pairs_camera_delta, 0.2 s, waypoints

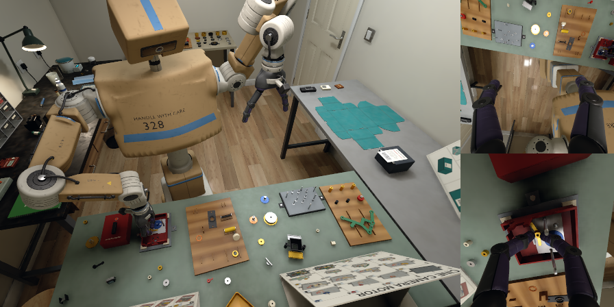R -324 308 889, -1 74 68, 9 -67 73, 7, tips 0 -12 146, 0 12 146. L 116 -131 704, 1 70 71, -92 28 -27, 126, tips 0 75 146, 0 -74 147. Base. Camera 888, -1 -70 -71

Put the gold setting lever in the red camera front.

R: position x=+0 y=+1 z=+2 rotation rx=+0.0 ry=+0.1 rz=-0.1 grip=-7 thumb thumb_x=+0 thumb_y=+3 thumb_z=-2 index index_x=+0 index_y=-6 index_z=-2 | L: position x=+0 y=+0 z=+0 | base forward=+0 left=+0 turn_left=+0.0
